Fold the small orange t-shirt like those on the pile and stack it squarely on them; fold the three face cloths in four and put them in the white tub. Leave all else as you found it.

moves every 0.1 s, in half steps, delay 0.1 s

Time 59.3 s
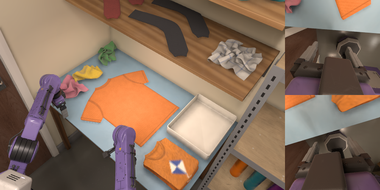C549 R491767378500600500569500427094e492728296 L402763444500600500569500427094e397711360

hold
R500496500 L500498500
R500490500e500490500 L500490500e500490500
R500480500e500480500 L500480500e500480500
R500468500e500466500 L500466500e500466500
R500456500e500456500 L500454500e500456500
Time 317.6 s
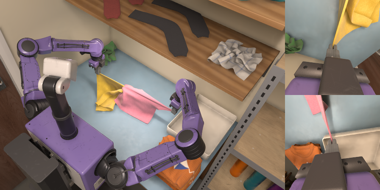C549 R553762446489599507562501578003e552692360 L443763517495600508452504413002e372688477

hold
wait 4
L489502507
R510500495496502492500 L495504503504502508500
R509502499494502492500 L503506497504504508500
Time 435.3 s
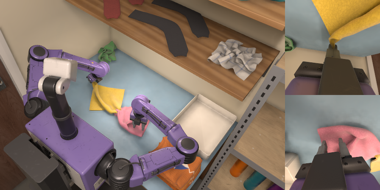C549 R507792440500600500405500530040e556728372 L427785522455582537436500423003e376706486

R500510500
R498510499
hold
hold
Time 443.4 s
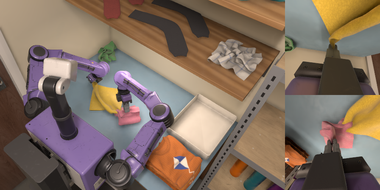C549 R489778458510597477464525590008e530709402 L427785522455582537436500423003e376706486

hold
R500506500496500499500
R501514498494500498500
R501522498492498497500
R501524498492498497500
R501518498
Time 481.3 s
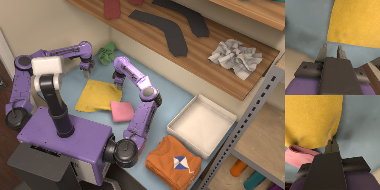C549 R475786507491600502523500597004e519717433 L424778526495600501478500403035e363711472

L506552502498496493500e496534505
L505562504498496493500
L505564504
L503556503
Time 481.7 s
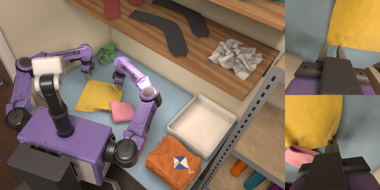C549 R475786507491600502523500597004e519717433 L425786527499600500479499402032e363716473

L502542501501500498500
L502526501
hold
hold
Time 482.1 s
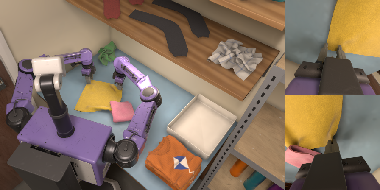C549 R475786507491600502523500597004e519717433 L425792527500600500480500402032e364718473

hold
L500500500
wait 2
L500502500
L500504500
L500506500
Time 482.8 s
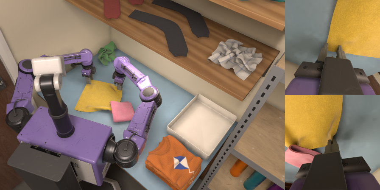C549 R475786507491600502523500597004e519717433 L425793527500600500480500402032e364718473

L500508500
L500508500
L500510500
hold
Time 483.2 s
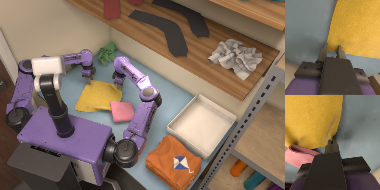C549 R475786507491600502523500597004e519717433 L425794527500600500480500402032e364719473

hold
L500506500
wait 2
L498506499500500500494
L499506497
L497506495500500500490
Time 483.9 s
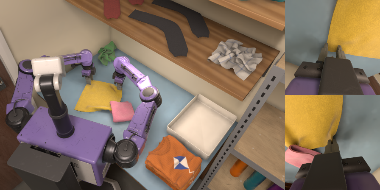C549 R475786507491600502523500597004e519717433 L425794527500600500480500402026e364719473

L498508493500500500496
L496508492500500500497
L497506491
L497506491499500502495
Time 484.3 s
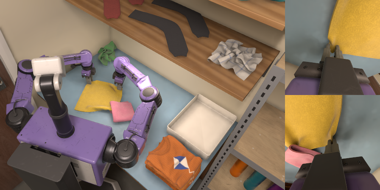C549 R475786507491600502523500597004e519717433 L425794526500600500480500402017e363718473

hold
L498508493499500502496
L497508491
L497508491500500500497
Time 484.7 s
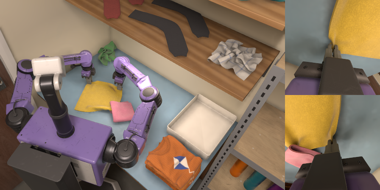C549 R475786507491600502523500597004e519717433 L425794525500600500480500402009e363718473

L497508491
L496508492
hold
hold
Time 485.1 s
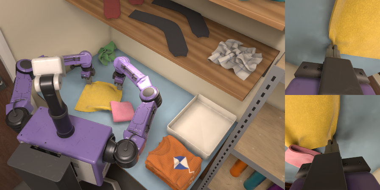C549 R475786507491600502523500597004e519717433 L425794524500600501480501402005e361718473

L499506497497500501490
hold
hold
L499508497
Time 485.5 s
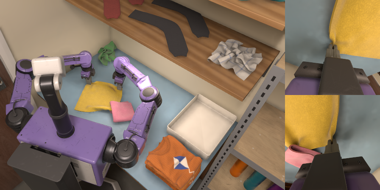C549 R475786507491600502523500597004e519717433 L425794524500600500480500402004e362718473

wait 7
R500498500 L499502497
R501494498 L497494495499502502500
R503488492 L497480491501502504500
R504480487 L496464486502504507500
R505474479501500503500 L494448479503504509500
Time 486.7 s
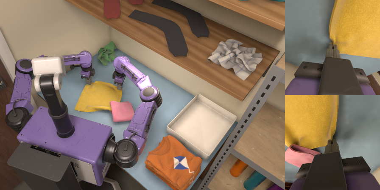C549 R476785507491600502523500597004e520716433 L424792523499600500479500402004e361716472

R506468475 L494442473503504511500
R504466470501500504500 L492440468502502513500
R503464467e535480478 L491442463502502513500
R498462461501500504500 L489444456503502511500e485464489
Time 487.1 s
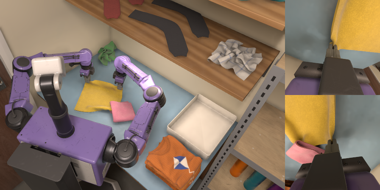C549 R476780503490599503523500597004e525712430 L423783519493600502477500403004e360709471

R495460458501500504500 L489446450501502511500e480464485
R492458453501500504500 L487448445501500511500e480466485
R489460450501500504500 L486452441501500511500
R488466447501500504500 L487460439501500511500
